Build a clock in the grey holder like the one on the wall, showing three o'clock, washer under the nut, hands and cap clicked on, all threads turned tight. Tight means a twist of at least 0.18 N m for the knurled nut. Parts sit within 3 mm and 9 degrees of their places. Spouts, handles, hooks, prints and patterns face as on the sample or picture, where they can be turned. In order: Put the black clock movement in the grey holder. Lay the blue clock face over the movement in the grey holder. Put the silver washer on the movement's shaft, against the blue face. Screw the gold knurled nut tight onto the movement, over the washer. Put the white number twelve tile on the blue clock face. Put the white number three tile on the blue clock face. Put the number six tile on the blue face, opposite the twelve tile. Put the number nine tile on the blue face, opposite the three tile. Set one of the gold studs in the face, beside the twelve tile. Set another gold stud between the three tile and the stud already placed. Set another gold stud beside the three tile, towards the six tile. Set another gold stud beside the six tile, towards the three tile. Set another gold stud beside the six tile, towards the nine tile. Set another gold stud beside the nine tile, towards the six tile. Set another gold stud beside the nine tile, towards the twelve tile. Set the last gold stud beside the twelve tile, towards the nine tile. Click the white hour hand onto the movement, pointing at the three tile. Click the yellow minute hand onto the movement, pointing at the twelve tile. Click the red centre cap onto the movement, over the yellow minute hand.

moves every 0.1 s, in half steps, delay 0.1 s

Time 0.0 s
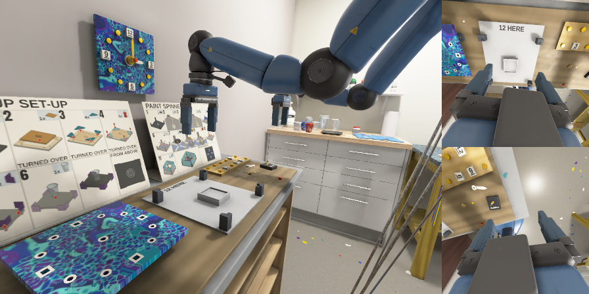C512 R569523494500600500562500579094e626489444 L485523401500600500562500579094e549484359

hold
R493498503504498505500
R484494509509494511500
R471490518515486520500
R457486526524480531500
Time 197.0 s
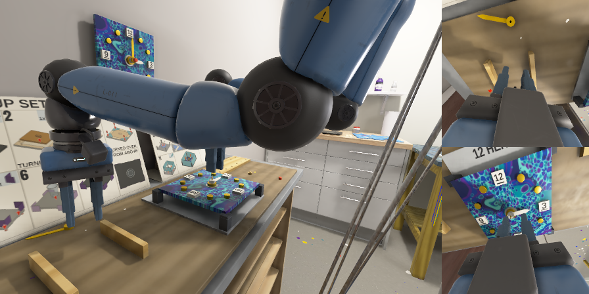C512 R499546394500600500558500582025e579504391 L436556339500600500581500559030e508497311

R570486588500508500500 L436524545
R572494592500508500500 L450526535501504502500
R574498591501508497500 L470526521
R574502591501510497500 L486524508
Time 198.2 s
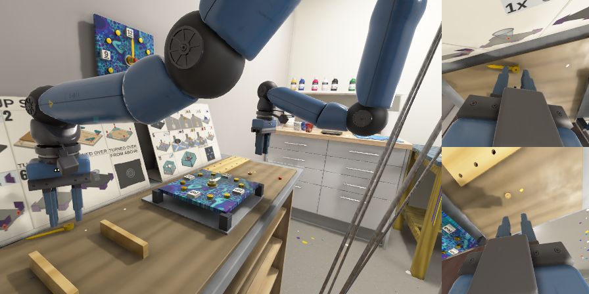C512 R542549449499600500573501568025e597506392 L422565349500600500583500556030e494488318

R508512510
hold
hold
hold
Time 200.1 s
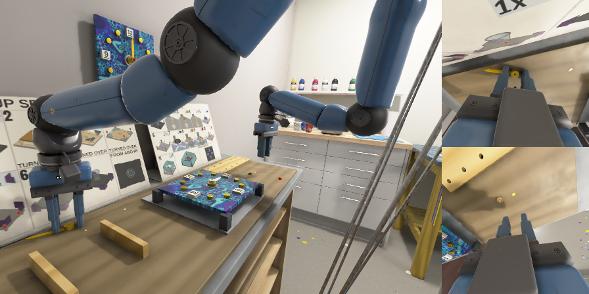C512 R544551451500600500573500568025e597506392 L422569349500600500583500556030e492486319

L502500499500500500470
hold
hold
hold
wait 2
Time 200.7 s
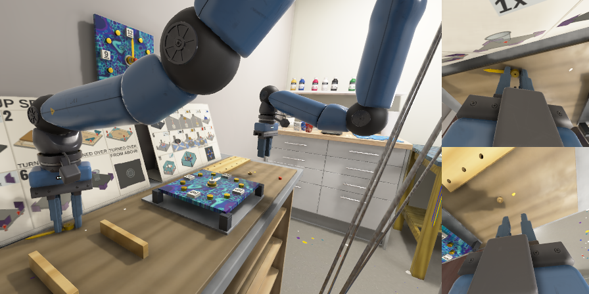C512 R544551451500600500573500568025e597506392 L422569349500600500583500556016e492486319

hold
hold
L509488505500504500500
L520476511500510500500
L539468521500522500500
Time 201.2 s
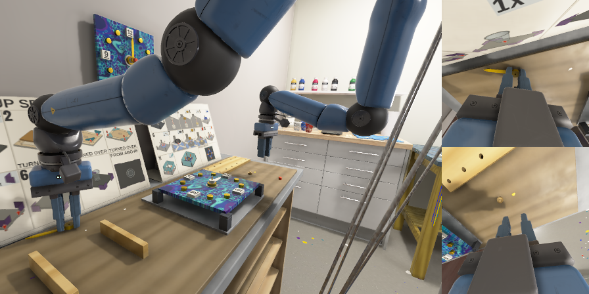C512 R544551451500600500573500568025e597506392 L423567350500600500584500554015e495488319

L560464530500534500500
L579462541500542500500
L594462551499544498500
L600464555499546498500
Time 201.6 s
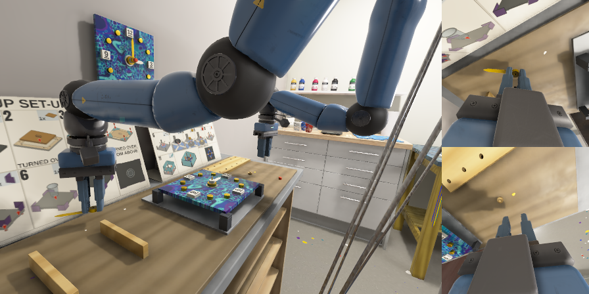C512 R544551451500600500573500568025e597506392 L438559358499600500595501530015e509496318

L600468555501548497500
L600470555501548497500
L602472554500546500500
L602474556500546500500
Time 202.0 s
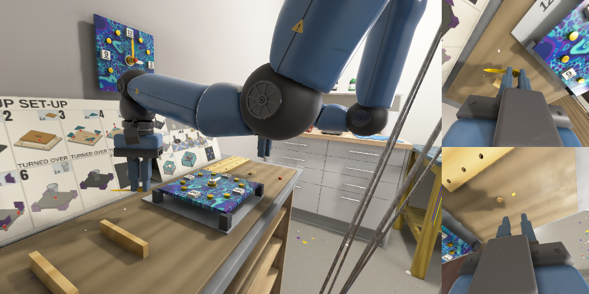C512 R544551451500600500573500568025e597506392 L460552370500600500600500495015e522501318

L602476556499546498500
L602478556499546498500
L597484553501546497500
L585492545501542497500
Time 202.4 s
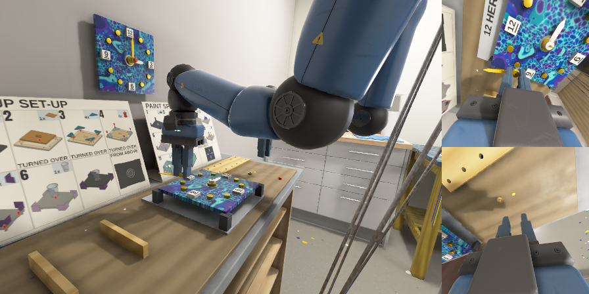C512 R544551451500600500573500568025e597506392 L482547381499600500592500461015e530502318

L569498537500534500500
L545506525500522500500
L523514514502510499500
L509514505
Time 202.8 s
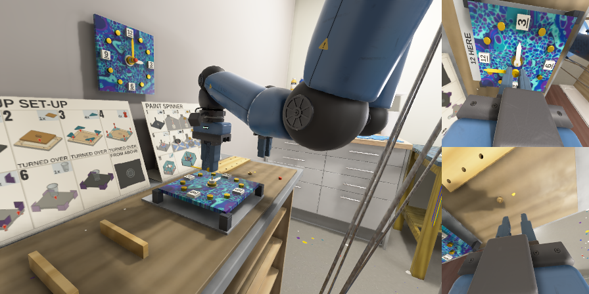C512 R544551451500600500573500568025e597506392 L495547388500600500581500442015e533502319

L503508501
L500504500
hold
hold
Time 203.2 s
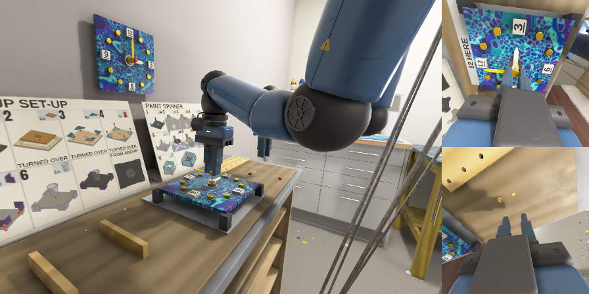C512 R544551451500600500573500568025e597506392 L496549389500600500581500441015e533503319

hold
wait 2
L500502500
L500508500
L500512500
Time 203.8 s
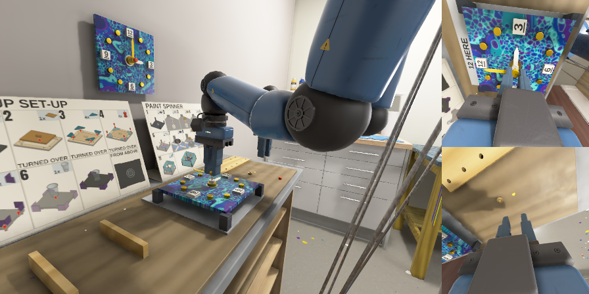C512 R544551451500600500573500568025e597506392 L496550389500600500581500441015e533503319

L500510500
L500508500
hold
hold
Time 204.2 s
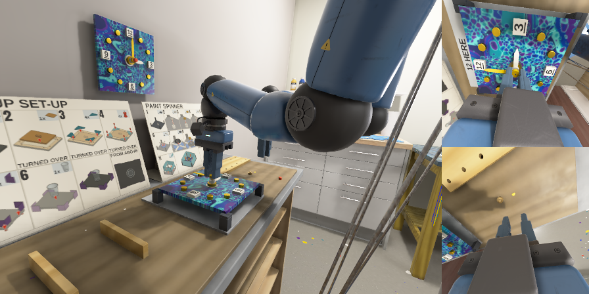C512 R544551451500600500573500568025e597506392 L495552389500600500581500441015e533503319

hold
L500508500
L500516500
L502518499
L502520499
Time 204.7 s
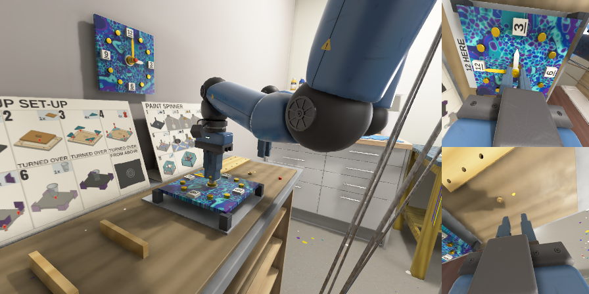C512 R544551450500600500573500568025e597506392 L495553389500600500581500441015e533503319

L500528500499500498500
L500534500
L501536497
R495502504
